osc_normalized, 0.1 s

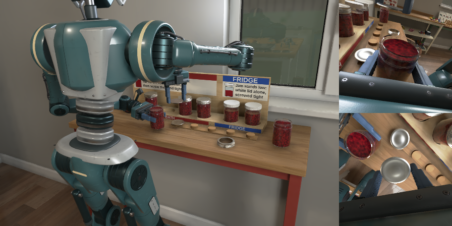R 366 -113 153, -1 -1 -100, 80 -59 0, 65. L 344 -28 63, -10 -98 -18, -99 10 0, 67. Base. Camera -659 -641 531, 82 45 -36, 47 -88 -5

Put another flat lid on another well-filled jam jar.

[-0.024, 0.150, -0.007, 0.002, 0.001, 0.094, -0.11, 0.000, 0.000, 0.000, 0.000, 0.000, 0.000, -0.04, 0.000, 0.000, 0.000]
